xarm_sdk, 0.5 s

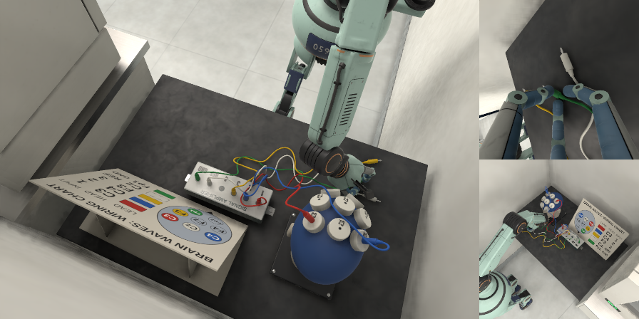R 479 220 17, -29 54 -79, 38 -69 -61, 18, tips 0 -18 147, 16 7 145, -15 6 146. Base. Camera 897 37 839, -39 -17 -91, -39 92 -1
arm.set_servo_cartesian([479.0, 219.7, 16.7, -142.2, -0.4, 28.6])
arm.set_gripper_position(109)
arm.move_thumb(0.0, -17.8, 146.7)
arm.move_index(15.5, 7.1, 145.4)
arm.move_middle(-15.1, 6.4, 145.7)
base.move(0.0, 0.0, 0.0)

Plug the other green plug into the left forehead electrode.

arm.set_servo_cartesian([478.4, 220.2, 12.4, -142.1, -0.2, 28.8])
arm.set_gripper_position(0)
arm.move_thumb(0.0, -18.1, 146.8)
arm.move_index(-1.8, 0.2, 139.5)
arm.move_middle(1.2, 0.3, 140.3)
